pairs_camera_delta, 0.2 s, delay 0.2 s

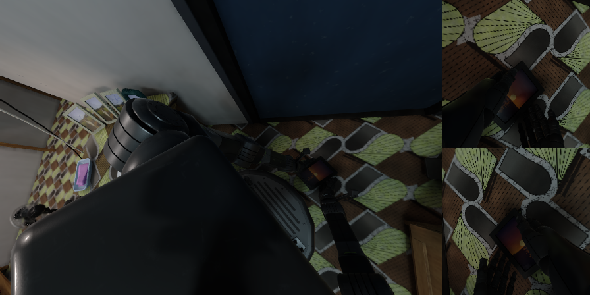R 499 143 770, -21 -66 72, 84 25 48, 30, tips 55 104 74, 27 143 97, 4 153 101, -17 145 97, -40 123 85. L 495 142 774, 79 61 1, -31 41 -85, 30, tips 56 -104 74, 27 -143 97, 4 -154 102, -18 -145 97, -40 -122 85. Base. Head 55 60. Camera 1011, -39 -20 -90

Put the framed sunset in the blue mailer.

R: position x=+0 y=+1 z=+1 grip=-1 thumb thumb_x=+1 thumb_y=+0 thumb_z=+0 index index_x=+0 index_y=+0 index_z=+0 middle middle_x=+0 middle_y=-1 middle_z=+2 ring ring_x=+0 ring_y=+0 ring_z=+0 little little_x=+0 little_y=+0 little_z=-1 | L: position x=+0 y=+1 z=+1 rotation rx=-0.1 ry=+0.0 rz=+0.1 grip=-1 index index_x=-1 index_y=+0 index_z=+0 middle middle_x=+0 middle_y=+1 middle_z=+1 ring ring_x=+0 ring_y=+1 ring_z=+1 little little_x=+0 little_y=+0 little_z=+0 | base forward=+0 left=+0 turn_left=+0.0
